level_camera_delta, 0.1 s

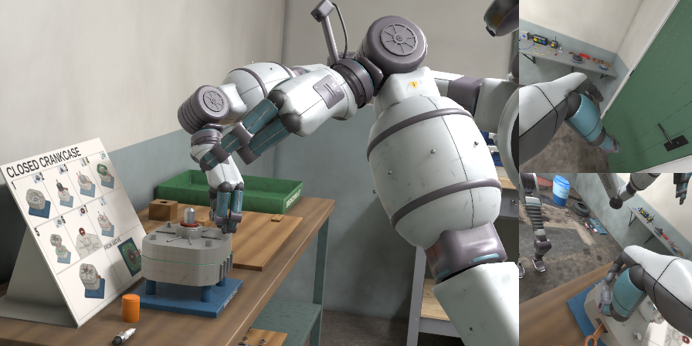R -47 394 1575, 0 100 0, 32 0 -95, 9, tips 24 37 133, 27 79 136, 9 54 92. L -34 148 997, -78 61 13, 14 -4 99, 68, tips 21 2 153, 21 -118 155, 9 -54 93. Base. Camera 1380, 1 17 99, 100 -7 0

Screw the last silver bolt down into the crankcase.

R501500498501449500501t500500500i499500500m500500500 L500501500500500500499t500499500i500500500m500500500
